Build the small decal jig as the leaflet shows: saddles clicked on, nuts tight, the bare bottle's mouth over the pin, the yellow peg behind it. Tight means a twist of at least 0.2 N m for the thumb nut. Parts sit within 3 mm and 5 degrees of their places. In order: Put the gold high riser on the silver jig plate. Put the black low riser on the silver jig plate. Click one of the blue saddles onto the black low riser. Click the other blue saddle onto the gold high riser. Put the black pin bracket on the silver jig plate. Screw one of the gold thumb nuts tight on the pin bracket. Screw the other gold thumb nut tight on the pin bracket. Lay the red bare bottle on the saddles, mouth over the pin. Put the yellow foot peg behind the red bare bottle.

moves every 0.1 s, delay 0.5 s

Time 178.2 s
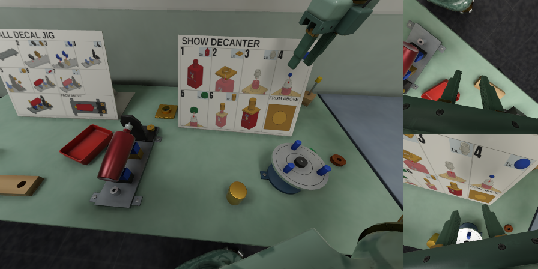C550 R569538342491598519592501538041e624515287 L408557266500600500408500462034e371518207

R551509539506495502500
R549518537506495501500
R545527533506496501500
R535534525505497501500
R524538517504498501500
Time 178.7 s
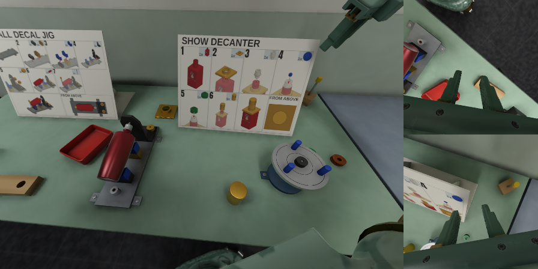C550 R596536363483595528588502547041e625517286 L408557266500600500408500462034e371518207

R514538510
R508530505
R503516501
hold
hold
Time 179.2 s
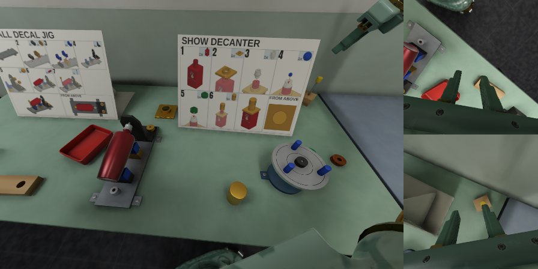C550 R617548379477591534584501554041e622521292 L408557266500600500408500462034e371518207

hold
R503511498
R505521498
R502526501
R498524504500499500500
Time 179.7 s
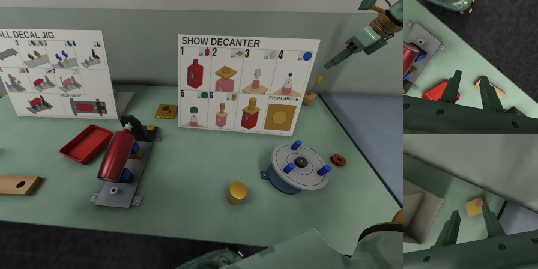C550 R620558381477591535584500554041e623524292 L408557266500600500408500462034e371518207

R496519505
R497514505
R498508503
hold
hold
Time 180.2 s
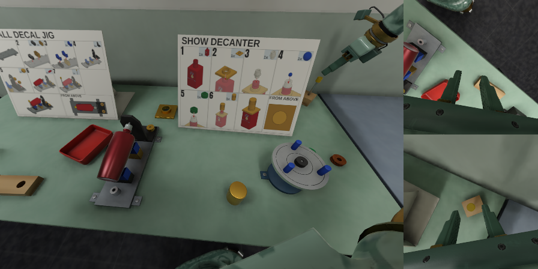C550 R621567381477591535584500554041e624528291 L408557266500600500408500462034e371518207

R500499499500500500460
hold
hold
hold
hold
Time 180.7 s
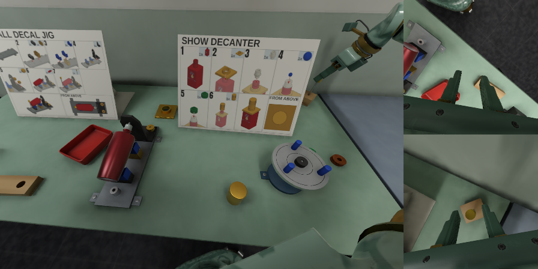C550 R620572383477591535584500555041e623529292 L408557266500600500408500462034e371518207

hold
R500482499
R500463499
R499447499
R497441498
R491439493500498500500
R485440487500495500500
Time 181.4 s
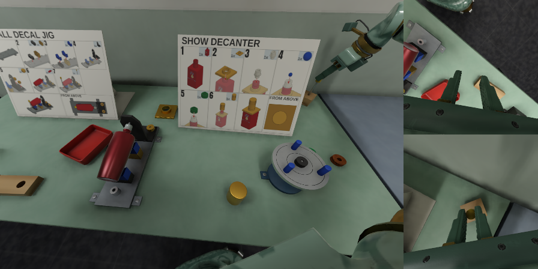C550 R620572383477591535584500555016e623528292 L408557266500600500408500462034e371518207

R477444480500493500500
R469450474500491500500
R462459467499488500500
R457467462499486501500
R454477459499486501500
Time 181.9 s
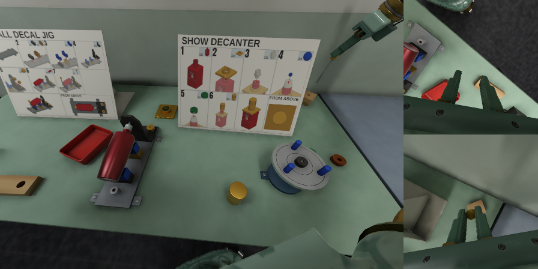C550 R617544381476591535583500556016e618517294 L408557266500600500408500462034e371518207

R452483456499485501500
R451489455499484501500
R451493455499484501500
R451497455499484500500
R450499455499484500500
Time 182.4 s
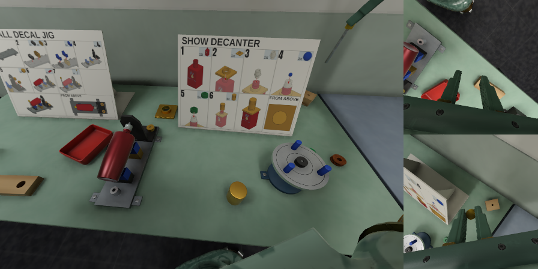C550 R599522365470591530570500571016e622512288 L408557266500600500408500462034e371518207

R450501455499484501500
R450502456499484501500
R449502457499483501500
R448502458499483501500
R446503459500482501500
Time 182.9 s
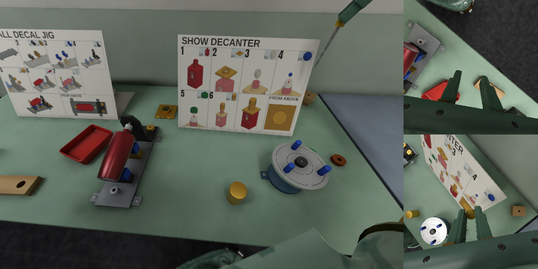C550 R574518343464591521548499587016e625514284 L408557266500600500408500462034e371518207

R446503460500482501500
R446502462499482501500
R445502463499482501500
R443502465499481501500
R443503467500481501500
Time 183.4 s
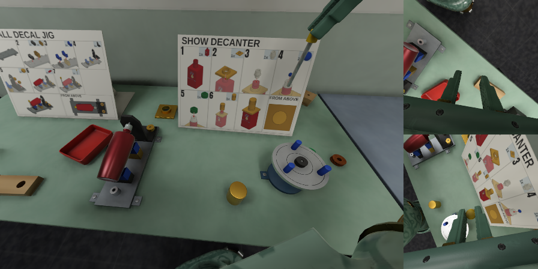C550 R548519321460591509522500598016e621511289 L408557266500600500408500462034e371518207

R442503468499481501500
R442502470499481501500e449485521
R440502473499480501500e443484517
R439503475500479501500e439489515
R439505477500479501500e436494512
